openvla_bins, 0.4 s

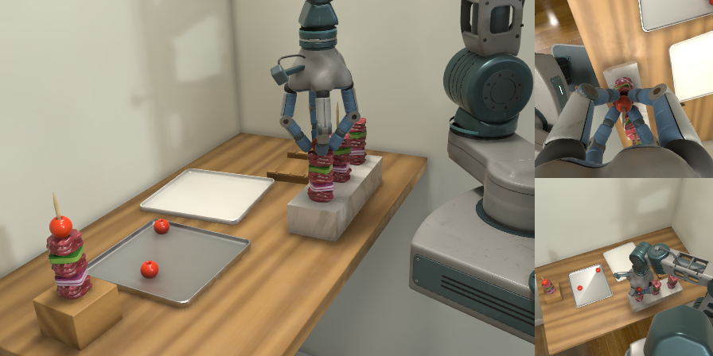R 89 -63 983, 5 91 40, -5 -40 92, 25, tips 0 -22 157, 22 0 158, 0 21 158, -22 0 157. Base. Camera 507, -5 -91 -40

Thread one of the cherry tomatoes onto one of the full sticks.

126 107 119 128 128 128 50 128 122 130 136 129 130 128 137 131 120 128 130 128 128 128
